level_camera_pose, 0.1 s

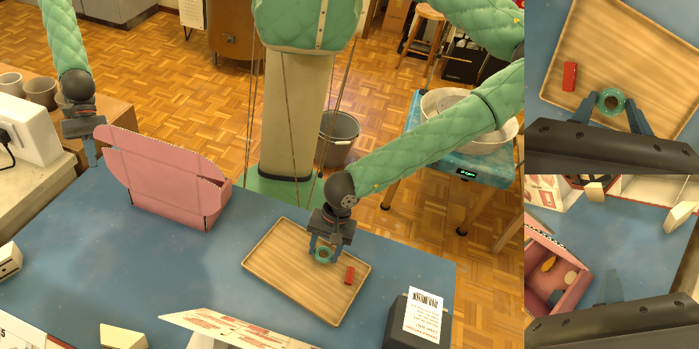R -415 747 767, 22 70 -68, -95 0 -31, 0. L 205 853 573, -7 98 -16, -93 0 37, 52. Camera 888, 4 71 71, 100 -5 0
R396687442522570432405500469000 L551713393493598484407500537052

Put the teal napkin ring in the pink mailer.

L545702399494598484407500537039
